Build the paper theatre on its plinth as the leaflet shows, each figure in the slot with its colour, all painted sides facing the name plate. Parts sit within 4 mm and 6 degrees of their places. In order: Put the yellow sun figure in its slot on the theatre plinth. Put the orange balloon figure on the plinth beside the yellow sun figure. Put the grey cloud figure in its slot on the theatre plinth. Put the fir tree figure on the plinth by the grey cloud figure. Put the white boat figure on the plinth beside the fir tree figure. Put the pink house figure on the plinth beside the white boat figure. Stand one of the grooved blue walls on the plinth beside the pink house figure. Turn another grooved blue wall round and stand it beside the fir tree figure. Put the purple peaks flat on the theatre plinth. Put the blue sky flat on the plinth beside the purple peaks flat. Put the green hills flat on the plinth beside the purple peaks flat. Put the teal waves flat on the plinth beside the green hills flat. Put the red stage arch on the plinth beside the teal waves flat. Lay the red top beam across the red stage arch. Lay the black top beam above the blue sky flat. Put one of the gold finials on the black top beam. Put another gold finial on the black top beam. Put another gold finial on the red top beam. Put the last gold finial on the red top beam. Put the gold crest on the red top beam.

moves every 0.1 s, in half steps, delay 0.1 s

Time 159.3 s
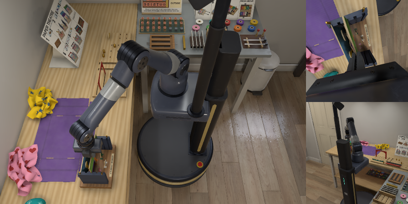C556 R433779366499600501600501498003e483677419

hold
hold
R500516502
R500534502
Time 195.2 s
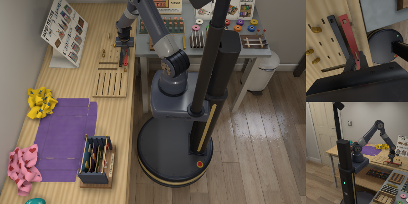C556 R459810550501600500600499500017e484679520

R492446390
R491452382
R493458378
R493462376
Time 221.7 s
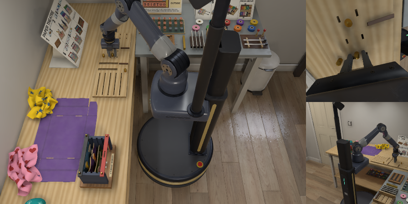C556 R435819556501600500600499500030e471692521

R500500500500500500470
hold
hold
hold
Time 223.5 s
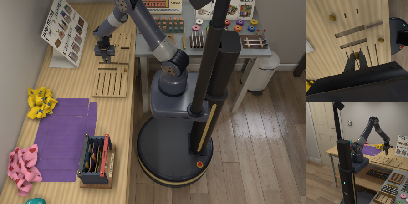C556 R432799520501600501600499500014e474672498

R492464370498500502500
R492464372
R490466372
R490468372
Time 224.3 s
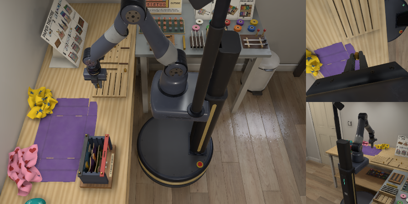C556 R428784463499600501600501499014e482661467

R490472370
R490472368
R490474370
R490476368
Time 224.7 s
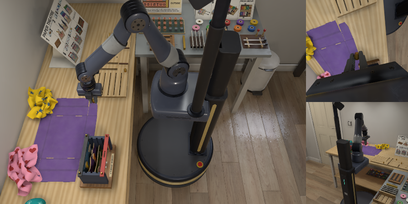C556 R426778434499600501600501499014e484661455

R490478370
R490482370
R491490380
R493498396
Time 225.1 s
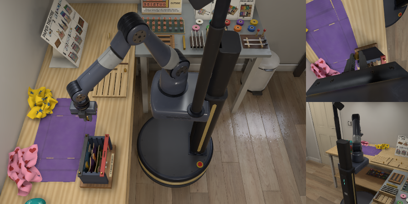C556 R423774406499600501600501499014e483664442

R495508432
R498518464
R501518486498500502500
R500514498
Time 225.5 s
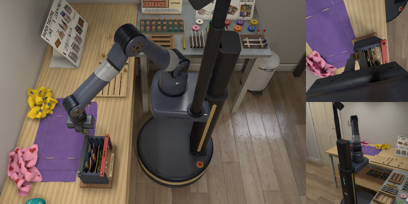C556 R422777392499600501600501499014e480670433

hold
hold
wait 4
R500500504
hold
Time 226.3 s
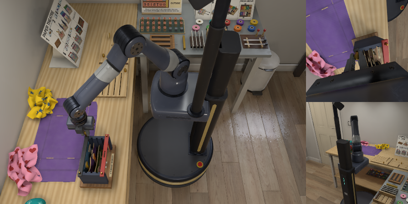C556 R422778392498600501600502499014e479671433

hold
R502498502
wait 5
R502500502
R502502502
R502506502
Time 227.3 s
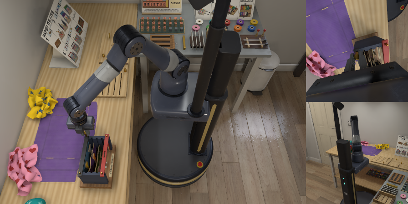C556 R422778393498600501600502499014e479671433

R502508502
R502508502
R500506500
R500506500
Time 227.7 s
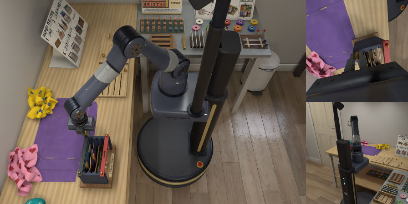C556 R422780393499600501600501499014e479671432

R502508502
R502508502
R500508502
hold
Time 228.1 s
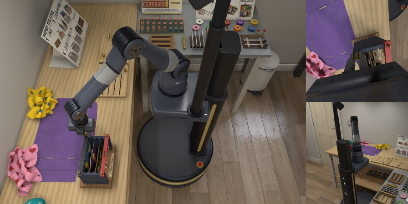C556 R422782392498600501600502499014e478672432

R502500502
hold
hold
R502500502500500500510
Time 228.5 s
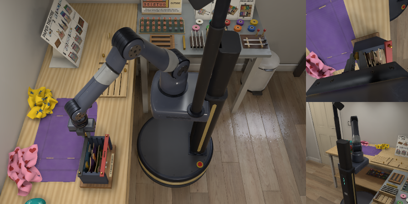C556 R422783392498600501600502499014e478673431

R502500502500500500508
hold
hold
hold
hold
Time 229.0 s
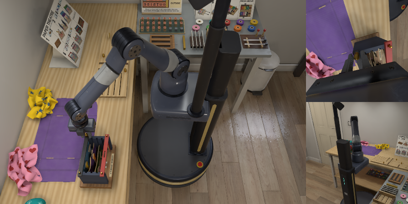C556 R422783392498600501600502499024e478673431

hold
hold
R502484502
R504468502
R504452502
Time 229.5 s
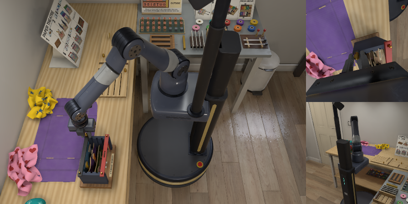C556 R422782392498600501600502499022e478672432

R503442506
R501444526
R499456550500500500507
R499472585
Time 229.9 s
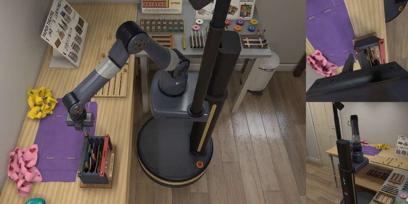C556 R422771394498600501600502499022e482667436

R500488611
R499500623
R499506625
R499512625
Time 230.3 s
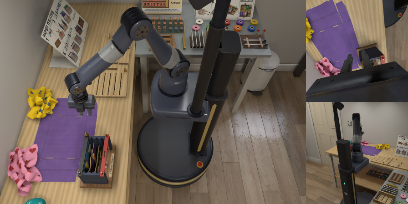C556 R422768416498600500600502499029e486661447

R499516625
R499518625502500498500
R499518625
R499520625
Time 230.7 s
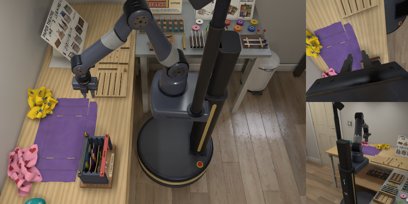C556 R422771444499600500600501499029e486659458

R499522625
R497524625
R497526621
R499528623500500500500
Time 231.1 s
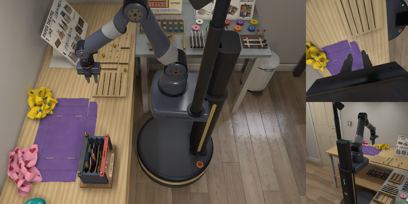C556 R421776471500600500600500499029e484660469

R499530623
R499532623
R497532621
R497534623
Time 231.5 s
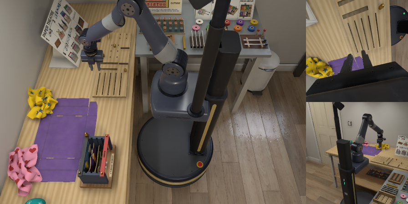C556 R421783497500600499600500499029e479664482

R499536621
R499538619
R499540619502500500500
R498544617
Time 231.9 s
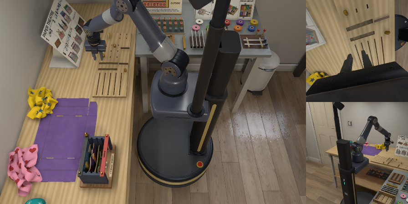C556 R421791524500600499600500499029e474672497

R498548613
R498552597
R498550573502500500500
R499544544
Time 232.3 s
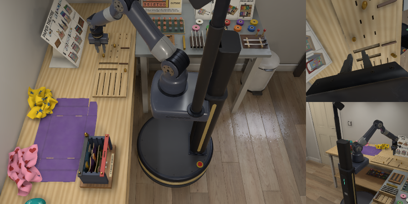C556 R421801548500600499600500499029e470684511

R500536520
R500524504
R500512498
R500504498
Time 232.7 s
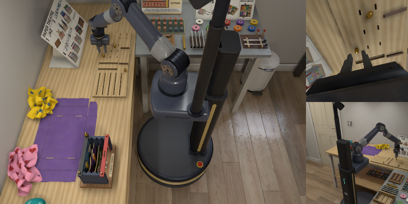C556 R421810554501600499600499499029e467692517

hold
hold
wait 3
R502498496
hold
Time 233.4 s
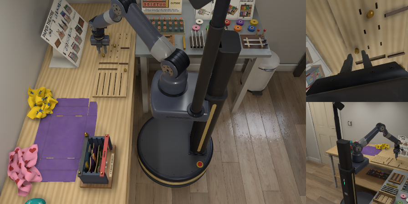C556 R420810554500600500600500499029e467692517

hold
hold
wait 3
R502512502
R502528504498498500500
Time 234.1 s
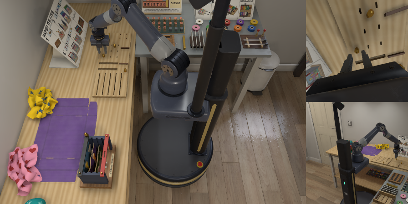C556 R420810554500600500600500499029e467692516

R502534502
R500530500500500500500
R502522500
R502514500
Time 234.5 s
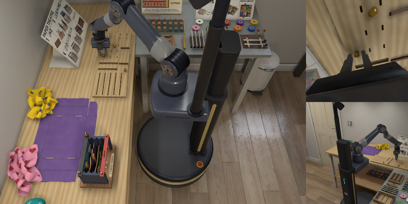C556 R420817554501600499600499500029e465696518

hold
hold
R502498498500500500470
hold
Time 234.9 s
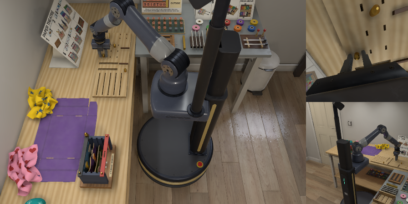C556 R420819555501600499600499500029e465698519

hold
hold
hold
hold
R502484500
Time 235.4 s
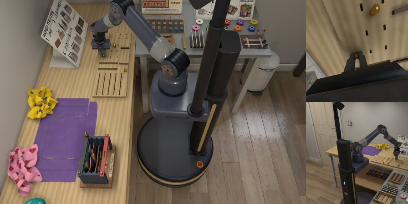C556 R421819554501600499600499500015e465698519

R503468494
R503458472
R502454445
R501452417
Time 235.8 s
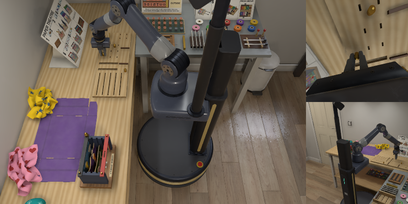C556 R421813552500600499600500500015e466693516

R501452393
R501454381
R503458379
R503460377
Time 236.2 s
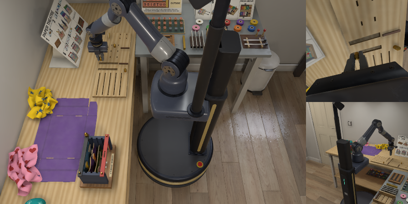C556 R421803531500600500600500500015e468680503

R503462379
R503464379
R501464377
R501466377
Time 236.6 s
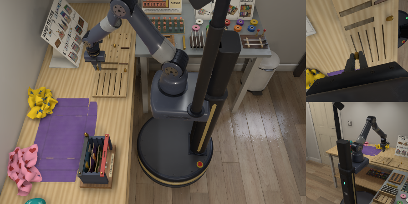C556 R421795504500600500600500500015e471670487

R501468377498502500500
R501468379
R503468377
R503470375
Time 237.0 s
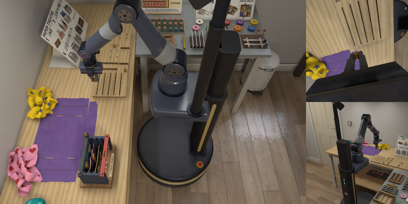C556 R421788477500600500600500499015e476665472

R501470375
R499470377498500502500
R501472375
R503474377
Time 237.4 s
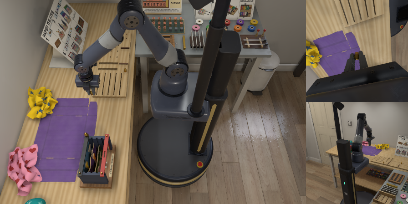C556 R421781449500600500600500499015e480662459

R501474377
R501474377
R501476375
R501478375
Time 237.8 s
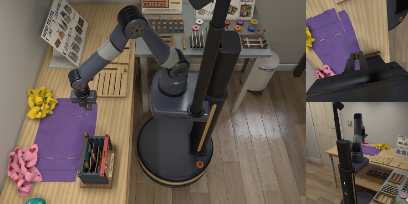C556 R421776422499600500600501499015e482663448

R503480375
R503480377
R503482377
R503486375
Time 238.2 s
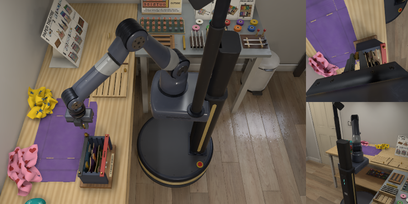C556 R421771394499600500600501499015e481668435

R503490377
R501494379
R501500379
R503514393
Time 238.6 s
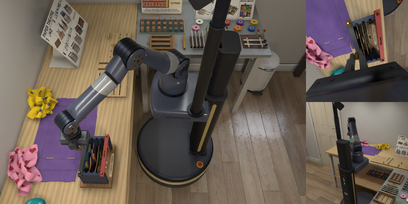C556 R421769367499600500600501499015e479679421

R503526417
R501532452
R500532480
R500522496
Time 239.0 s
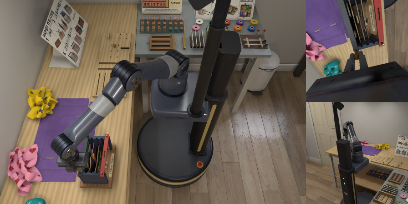C556 R422774347499600500600501499015e476693409

R502512502
R502504504
hold
R500498502
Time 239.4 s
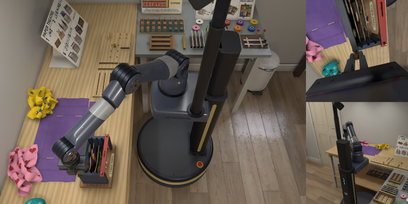C556 R422778347499600500600501499015e476694408

hold
hold
R500502502
R498504504500502502500
R498504504
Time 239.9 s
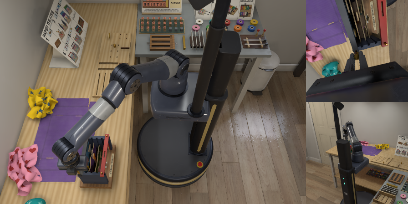C556 R421779347499600500600501499015e475695408

R498504504
R498506502
R500506502
R502506502
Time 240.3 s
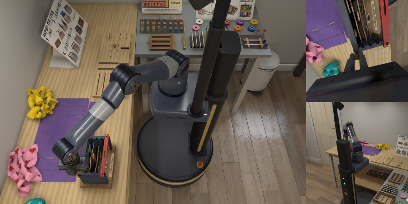C556 R420780347498600500600502498015e475695408

R502508502
R502508502
R502506502
R500506502
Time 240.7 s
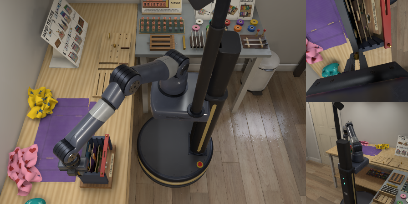C556 R421782347498600500600502498015e475696408

R500506502
hold
R502502502
hold
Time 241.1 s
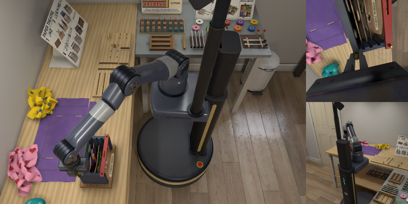C556 R420783347498600500600502498015e475696407

hold
R502498502
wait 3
R500498502500500500510
R500498502500500500508
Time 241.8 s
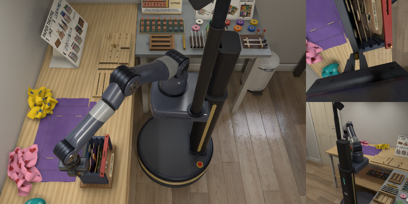C556 R421783347498600500600502498015e475696407

hold
hold
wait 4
R502498504
hold
